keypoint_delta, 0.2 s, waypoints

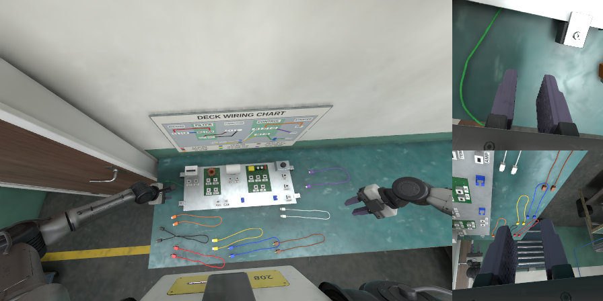R 481 611 8, -44 87 -24, 48 0 -87, 28. L -310 833 71, 30 95 2, 7 0 -100, 24. Base. Head -4 69. Camera 901, 0 93 36, 100 0 0

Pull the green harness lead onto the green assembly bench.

R500500500 L537515503493502501493501501 B500500500
